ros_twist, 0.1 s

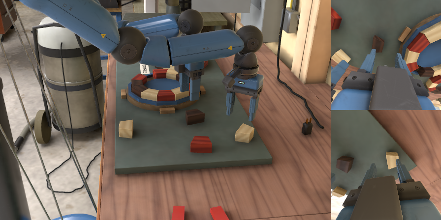R 680 -211 98, 0 0 -100, 81 -58 0, 57. L 546 -88 115, 1 1 -100, -32 95 1, 57. Base. Camera 358 -1186 657, 9 87 -48, 99 -10 -1

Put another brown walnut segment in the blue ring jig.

right_twist: {linear: {x: 0.026, y: -0.063, z: -0.035}, angular: {x: 0.03, y: 0.05, z: -0.07}}
right_gripper: {position: 0.057}
left_twist: {linear: {x: 0.020, y: -0.067, z: -0.077}, angular: {x: 0.02, y: 0.01, z: -0.24}}
left_gripper: {position: 0.057}
cmd_vel: {linear: {x: 0.000, y: 0.000}, angular: {z: 0.00}}
